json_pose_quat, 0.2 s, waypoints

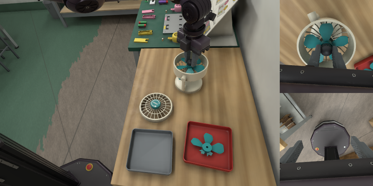R 375 21 935, 0 0 -100, 0 -100 0, 110. L 295 719 937, 1 0 -100, 96 -29 1, 25. Base. Camera 518 230 1436, -46 41 -79, 78 61 -14
{"right": {"position": [0.375, 0.021, 0.935], "rotation": [0.001, 1.000, 0.000, -0.001], "gripper": 0.110}, "left": {"position": [0.295, 0.719, 0.937], "rotation": [0.001, 0.803, 0.596, 0.003], "gripper": 0.025}, "base": [0.000, 0.000, 0.000]}

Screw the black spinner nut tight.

{"left": {"position": [0.294, 0.718, 0.934], "rotation": [0.002, 0.806, 0.592, 0.002], "gripper": 0.001}}
